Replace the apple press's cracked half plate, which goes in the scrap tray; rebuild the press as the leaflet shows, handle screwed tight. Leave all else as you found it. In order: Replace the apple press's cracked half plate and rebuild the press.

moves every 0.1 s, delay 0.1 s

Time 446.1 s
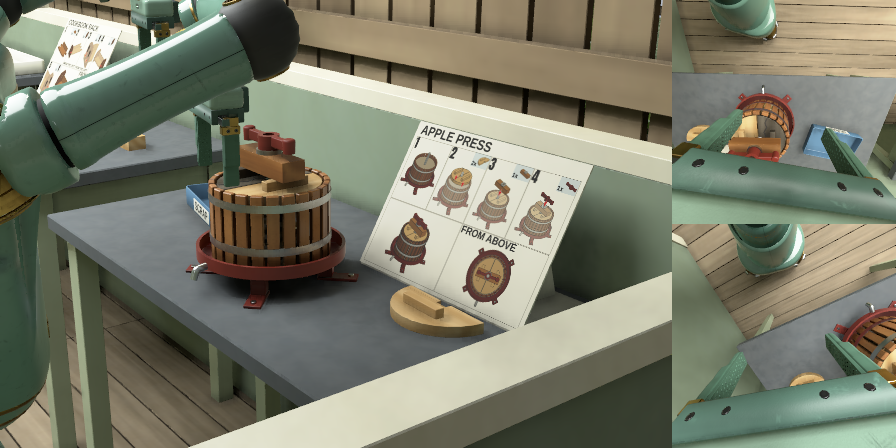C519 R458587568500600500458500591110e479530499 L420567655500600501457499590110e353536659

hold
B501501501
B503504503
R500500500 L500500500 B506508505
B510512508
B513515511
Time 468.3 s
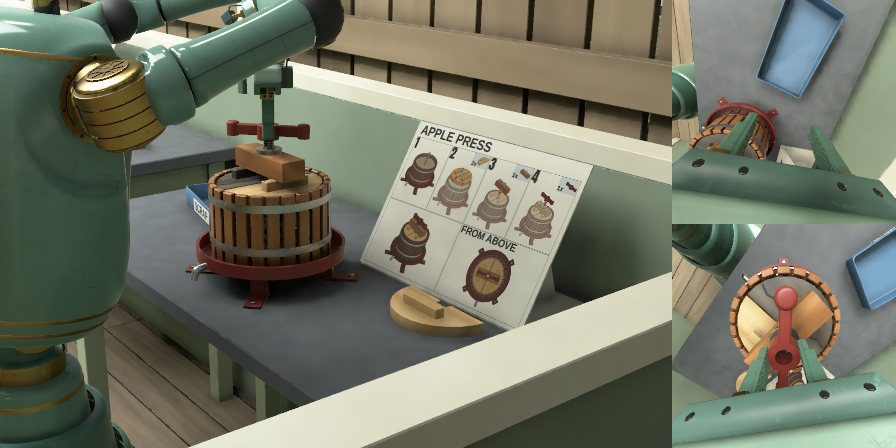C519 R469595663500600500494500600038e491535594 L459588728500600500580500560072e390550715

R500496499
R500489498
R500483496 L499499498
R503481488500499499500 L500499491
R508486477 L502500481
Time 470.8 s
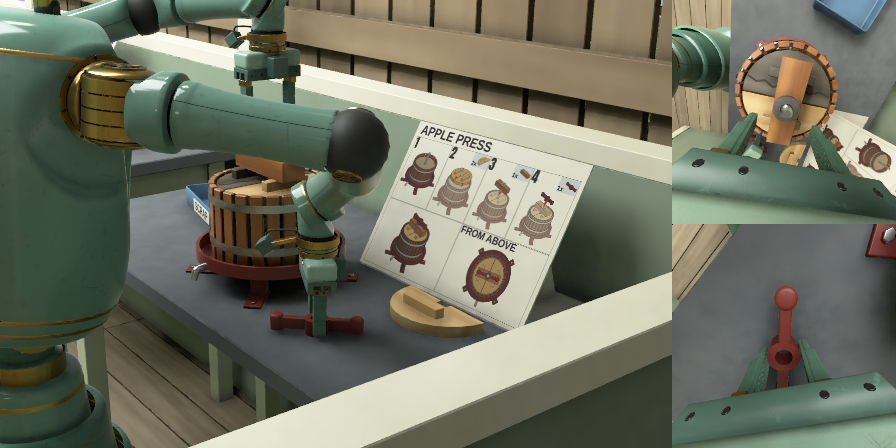C519 R493661599500600500485500599040e505569538 L469591663500600500581500559072e408544700

hold
hold
hold
L499506500
L499514500
L499524501
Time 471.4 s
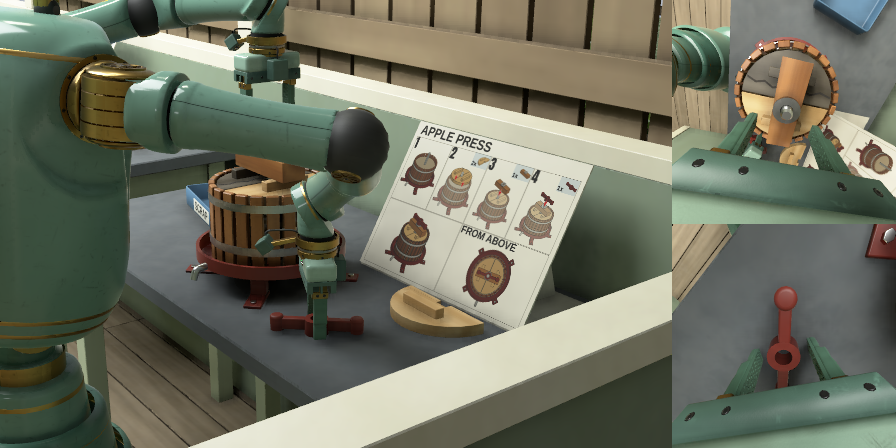C519 R493661599500600500485500599062e505569538 L469593663500600500581500559072e408544700

L499531502
L499531502500499500500
L499526502
L499517501
L499509500
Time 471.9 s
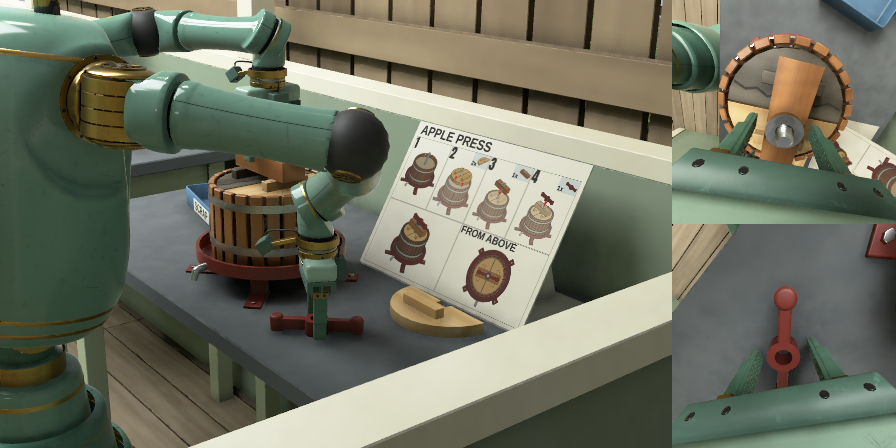C519 R493661599500600500485500599062e505570538 L468608664499600500580501560072e408554702

hold
hold
L500500500500500500460
L500500500500500500460
L499500500500500500460
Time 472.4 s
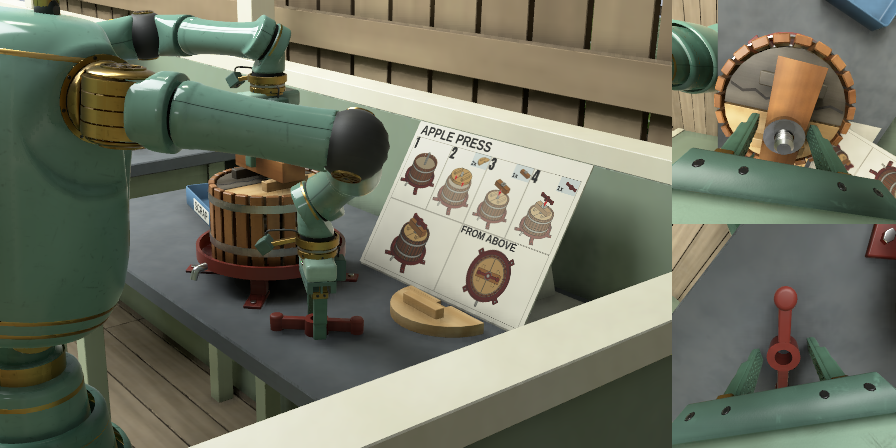C519 R493661599500600500485500599062e505569538 L469609664500600500580501560051e408556702

L499499500500500500490
L499499500500500500490
L499499499500500500490
hold
hold
L500499500
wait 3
R500492500 L499491500
R500484500 L499480500
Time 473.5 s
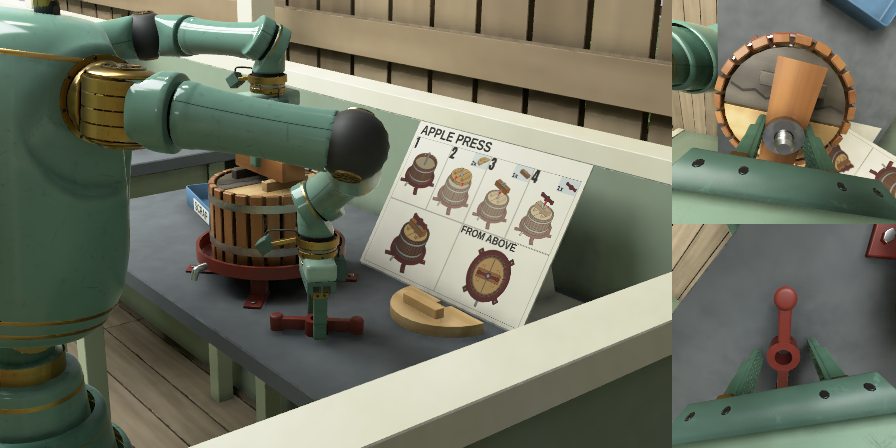C519 R493661599500600500485500599062e505570538 L469609664499600500580501560047e408556702

R500472500 L499465499e499480498
R501465500500501499478 L499454499
R509470502500507499500 L500450499
R519481504500515500500 L499454500
R533489507500524500500 L494468504501503500500
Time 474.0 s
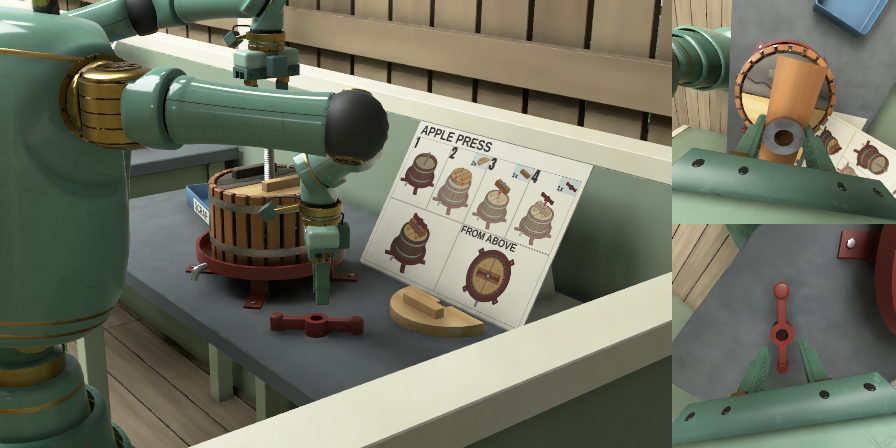C519 R495647600501600500490500599040e505563535 L468590664500600500580500560047e407544701

R543493509499532500500 L487485509501506500500
R549495511499537500500e503498512 L476505516500509500500
R551495511500539500500 L466520522499513500500
R550495511500538499500 L459528527499516500500
R547495510500535499500 L455531529500518500500
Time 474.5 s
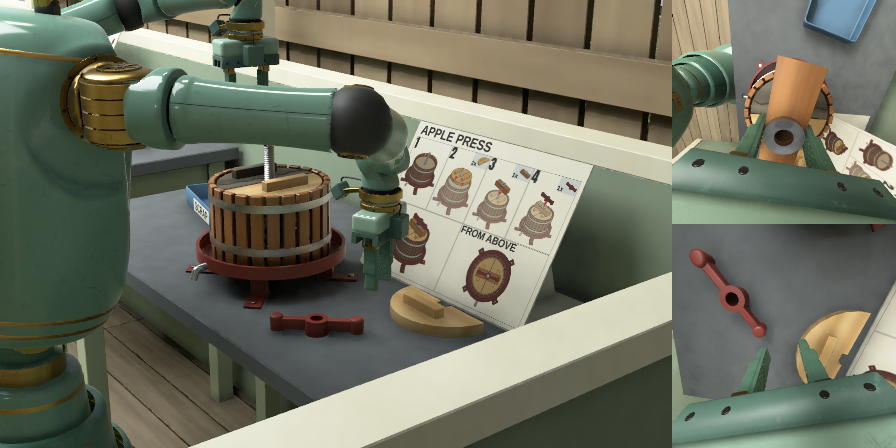C519 R520643605499600500554501584040e506562538 L457588672500600500589500546047e398543708

R537496508500528499500 L454532530501519500500
R527496505500520499500 L454533530500519501500e453536523
R517498503500512498500 L454533529500518501500
R508499502500507499500 L454532529500518500500
R503500500 L454532529500518500500
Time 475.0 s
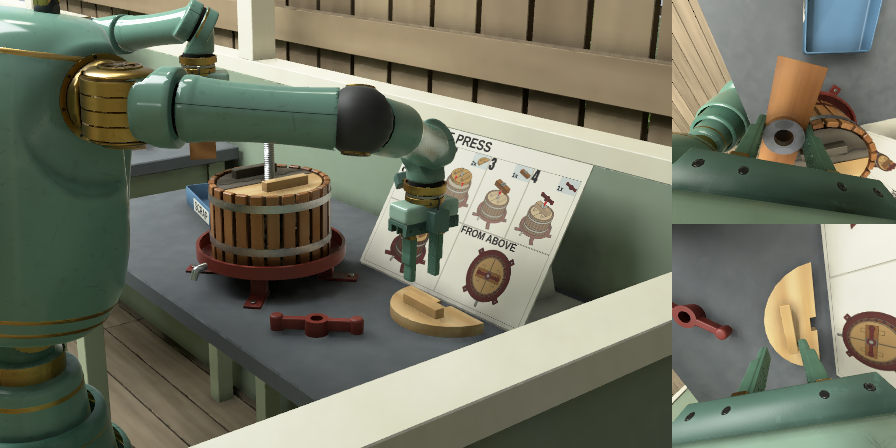C519 R536641608499600500582500557040e507563546 L435604686500600500599500516047e373561722

L456532529501518500500
L464533524501515500500
L474534517500510500500
L486543509500505501500
L495553503
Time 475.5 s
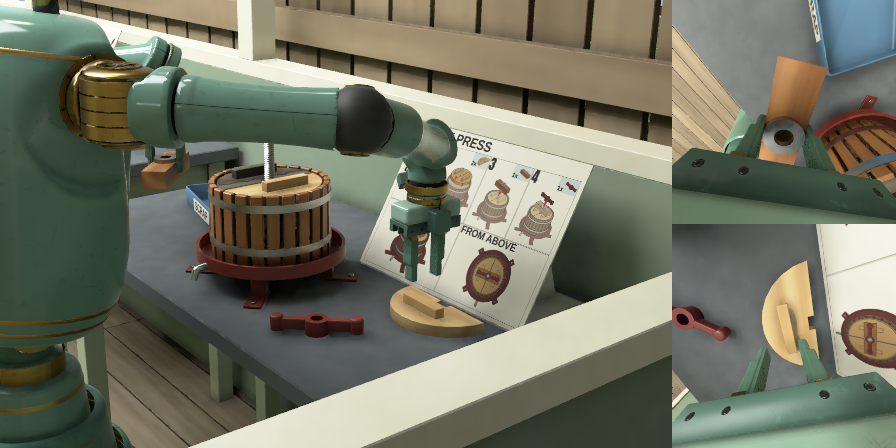C519 R536641608500600500583500555040e507563547 L413625700500600500599500486047e346575723

L499559499
L500559499
L500549499
L500537499
L501523499
